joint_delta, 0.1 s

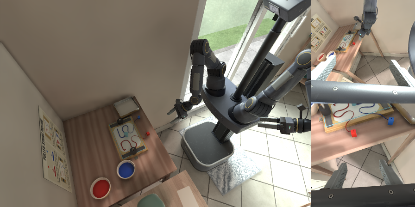R joints -24 49 7 111 75 -48 128, 521 -38 957, 67 -14 -73, -21 -98 0, 66. L joints 45 -23 -25 119 37 99 20, 214 316 1213, 56 -71 -44, -80 -32 -51, 110. Torso joints 577. Base. Camera 896 501 1891, -27 -58 -77, -91 41 2

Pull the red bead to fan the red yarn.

R505503498489498508488472 B500500500
